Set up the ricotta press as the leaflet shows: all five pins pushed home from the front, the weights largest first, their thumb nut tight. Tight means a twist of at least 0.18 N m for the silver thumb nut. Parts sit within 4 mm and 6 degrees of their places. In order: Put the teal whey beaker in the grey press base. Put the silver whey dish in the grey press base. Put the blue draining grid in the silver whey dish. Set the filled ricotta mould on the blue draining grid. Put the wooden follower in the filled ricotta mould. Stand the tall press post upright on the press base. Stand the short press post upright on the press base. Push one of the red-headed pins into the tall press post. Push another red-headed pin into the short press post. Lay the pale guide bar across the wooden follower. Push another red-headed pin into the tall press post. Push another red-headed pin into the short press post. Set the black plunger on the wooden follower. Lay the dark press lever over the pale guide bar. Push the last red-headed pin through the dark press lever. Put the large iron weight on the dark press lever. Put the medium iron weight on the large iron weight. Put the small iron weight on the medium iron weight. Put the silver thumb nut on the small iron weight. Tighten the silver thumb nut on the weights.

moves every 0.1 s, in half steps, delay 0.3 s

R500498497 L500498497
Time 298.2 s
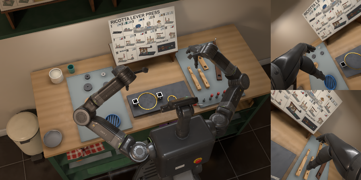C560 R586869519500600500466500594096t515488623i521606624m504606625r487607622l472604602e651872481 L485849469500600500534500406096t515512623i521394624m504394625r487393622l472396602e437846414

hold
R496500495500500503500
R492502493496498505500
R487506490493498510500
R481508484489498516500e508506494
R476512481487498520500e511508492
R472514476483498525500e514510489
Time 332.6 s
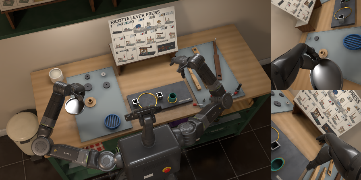C560 R565885511500600500443500582096t515488623i521606624m504606625r487607622l472604602e627889459 L423888462495599488447487416000t515459624i523448625m506449625r490458556l478458551e385866380

L608496544e545472581
L608498544500500503500t506460475m498519488r500499499
L608498544
L608496544500502503500
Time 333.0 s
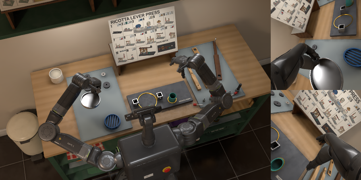C560 R565885511500600500443500582096t515488623i521606624m504606625r487607622l472604602e627889459 L442888471493599486447484416000t515459624i523448625m506449625r490458556l478458551e391861397

L607496543e570480575
L607496543e576478568
L608498544503500500500e582484566
L608498544e585488561
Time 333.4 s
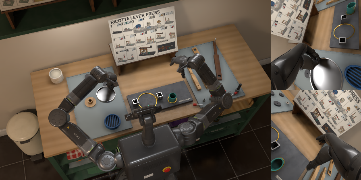C560 R565885511500600500443500582096t515488623i521606624m504606625r487607622l472604602e627889459 L467888482490598485447482417000t515459624i523448625m506449625r490457555l478458551e403856414

L608502542503500498500e589488556
L607500540e593492551
L604510530503498498500e587500543
L604524515503500498500e580508538
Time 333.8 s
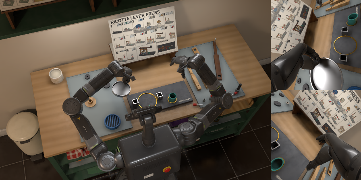C560 R566886511500600499443500582096t515488623i521606624m504606625r487607622l472604602e627889459 L489888492490598486447482417000t515459624i523448625m506449625r490457555l478458551e419852427

L596542496505500496500e560514527
L586560478e546518521
L572566466503500498500e532522516
L559572461503500498500e524528515
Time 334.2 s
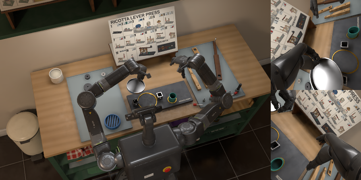C560 R566885511500600500443500582096t515488623i521606624m504606625r487607622l472604602e627889459 L508890497491599487447484416000t515459624i523448625m506449625r490457555l478458551e437852436

L542570466e517528512
L526564478
L513550488
L505536494
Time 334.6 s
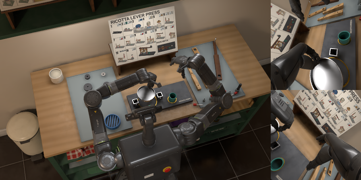C560 R565885511500600500443500582096t515488623i521606624m504606625r487607622l472604602e627889459 L525906492493599490447487416000t515459624i523448625m506449625r490457555l478458551e444856440

L499518496
L498506497
hold
hold
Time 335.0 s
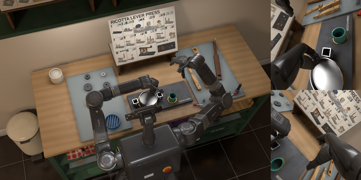C560 R565885511500600499443500582096t515488623i521606624m504606625r487607622l472604602e627889459 L528916490493599490447488416000t515459624i523448625m506449625r490457555l478458551e445861442

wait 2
L498496497
hold
L498496497
hold
Lm498519489
hold
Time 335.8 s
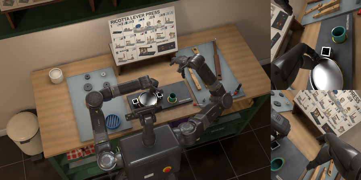C560 R565885511500600499443500582096t515488623i521606624m504606625r487607622l472604602e627889459 L527916490493599490447488416000t515459624i523448625m506449625r490457555l478458551e445861442

hold
L496498498503500498500
L493502498505500494500
L493508498507500492500
L493510498507500492500
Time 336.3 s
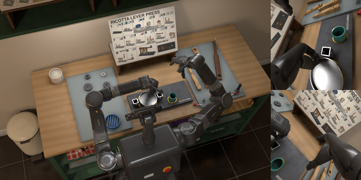C560 R565885511500600499443500582096t515488623i521606624m504606625r487607622l472604602e627889459 L527916490493599490447488416000t515459624i523448625m506449625r490457555l478458551e445861442

L496512498
L498512497
L500508497
L499504498
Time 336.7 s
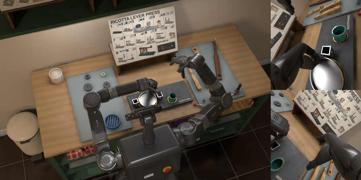C560 R565885511500600499443500582096t515488623i521606624m504606625r487607622l472604602e627889459 L527918490498600494446494416000t515459624i523448625m506449625r490457555l478458551e441863441

hold
hold
Lt502478490i497512495m499510495
Lt500501500i500501500m500501500
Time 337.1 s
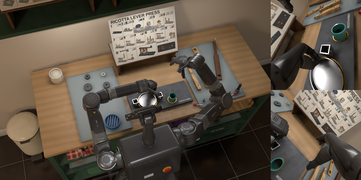C560 R565885511500600500443500582096t515488623i521606624m504606625r487607622l472604602e627889459 L527920490498600495446495416000t515459624i523448625m506449625r490457555l478458551e441865441

Li500499500m500499500
Lt500501500i500498500m500498500
Li500497500m500497500
Lt500501499i500497500m500496500
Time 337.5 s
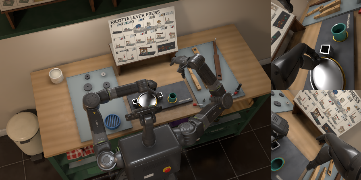C560 R565885511500600500443500582096t515488623i521606624m504606625r487607622l472604602e627889459 L527920490498600495446495416000t515462624i523448626m506449626r490457555l478458551e441865441

Lt500508500i501489500m500487500r500501504l501502502
L499500498t500515500i501482500m500480500l500501502
Lt500517500i500481500m500475499r500502507l500502505
Lt500517500i500483500m500482500r500501504
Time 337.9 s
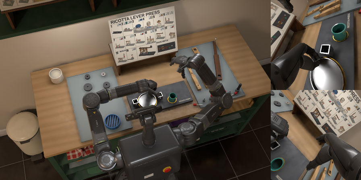C560 R565885511500600499443500582096t515488623i521606624m504606625r487607622l472604602e627889459 L526920490498600495446495416001t515463624i523446625m506447625r490457555l478458551e441865441

Lt500517500i500485500m500486500
Lt500518500i500484500m500487501r500500502l501500502
Lt500518500i500484500m500485501
Lt500518499i500483500m500484500r500500502l500500502
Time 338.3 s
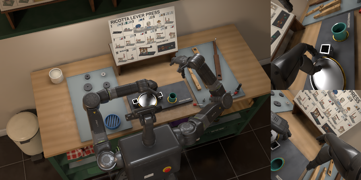C560 R565885511500600499443500582096t515488623i521606624m504606625r487607622l472604602e627889459 L526921490498600495446494416047t515484624i524422625m506420624r490459562l478461556e441865441

Lt500514499i500486499m500485500r500500502l500500502
hold
Li500496499
Lt500501500
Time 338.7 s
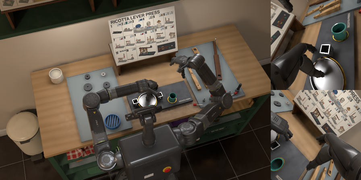C560 R565885511500600500443500582096t515488623i521606624m504606625r487607622l472604602e627889459 L526921490498600495446494416092t515507624i524400625m506401625r490459565l478461558e441865441

hold
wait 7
L499492498
L498484497
L496468495e499480496
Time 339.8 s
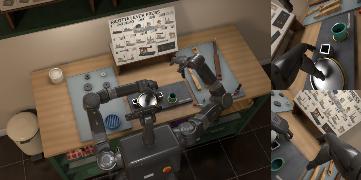C560 R565885511500600499443500582096t515488623i521606624m504606625r487607622l472604602e627889459 L526921490498600495446494416096t515512623i524394624m506394625r490459566l478461559e441865441

L493452490502502499500e494470492
L478444481503504500500
L458450467502508499500
L439464451502514499500
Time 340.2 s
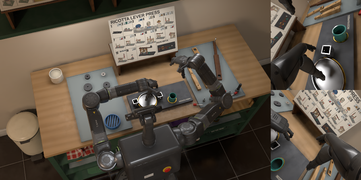C560 R565885511500600499443500582096t515488623i521606624m504606625r487607622l472604602e627889459 L526917490498600495446495416096t515512623i524394624m506394625r490459566l478461559e440863441

L422480438502518499500
L414490432500520500500
L410496430500520500500e404512442
L410498430500520500500e408510434
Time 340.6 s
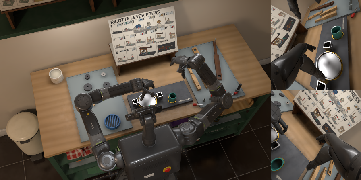C560 R565885511500600499443500582096t515488623i521606624m504606625r487607622l472604602e627889459 L517908483499600497441496420096t515512623i524394624m506394625r490459566l478461559e431858436

L410498430502520499500e412514426
L410498430502520499500e414520417
L410500430502522499500e419528411
L412500428500522500500e428526406
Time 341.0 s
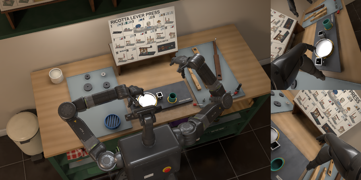C560 R565885511500600499443500582096t515488623i521606624m504606625r487607622l472604602e627889459 L499908469498600498430498429096t515512623i524394624m506394625r490459566l478461559e412860424

L412498428500520500500
L415502433500518500500
L422512438500518500500
L436522451499516498500
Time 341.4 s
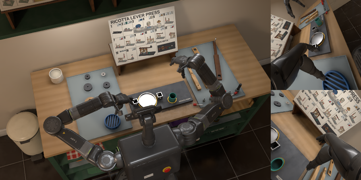C560 R565885511499600500443500582096t515488623i521606624m504606625r487607622l472604602e627889459 L484907457499600500421499438096t515512623i524394624m506394625r490459566l478461559e395865406

L458534467499510498500
L477536482
L491530492498502501500
L498518497
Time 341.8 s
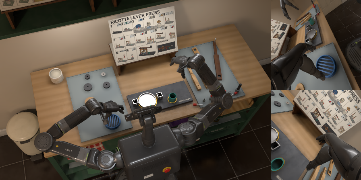C560 R565885511500600500443500582096t515488623i521606624m504606625r487607622l472604602e627889459 L468910444500600501414501449096t515512623i524394624m506394625r490459566l478461559e386871386

hold
hold
hold
L500506497
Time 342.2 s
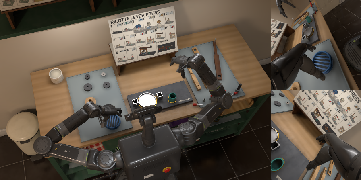C560 R565885511500600499443500582096t515488623i521606624m504606625r487607622l472604602e627889459 L466916442500600500414500450096t515512623i524394624m506394625r490459566l478461559e385875382

L500514497
L500522497
L499524498502500499500e500504497
L499520498
L499514498
